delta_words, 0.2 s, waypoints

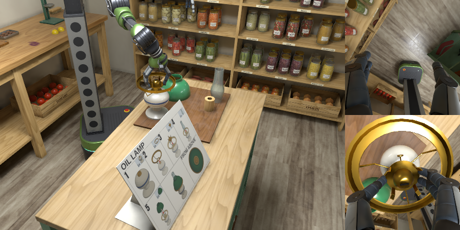R -77 696 1269, -10 99 -4, -95 -11 -31, 64, tips 0 -41 145, 12 40 146, -12 40 146. L 140 630 2328, 4 100 1, 23 0 -97, 126, tips 0 75 145, 12 -74 147, -12 -74 147. Base. Camera 886, 0 57 82, 100 0 0

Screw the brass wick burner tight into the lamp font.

R down 3 cw 51 tipright 1 close 14t500528494i500479496m500478496 L near 1 tipaway 0 B500500500
